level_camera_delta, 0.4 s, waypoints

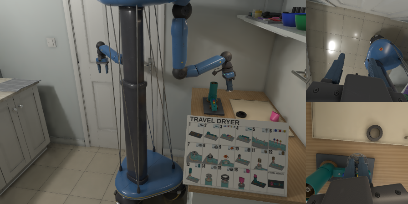R 531 545 1413, 25 97 1, 9 -1 -100, 10. L -436 557 1845, 0 100 0, 99 0 -17, 56. Base. Camera 1547, 0 42 91, 100 0 0

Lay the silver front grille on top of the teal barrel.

R454476603502452497490 L501500500 B500500500
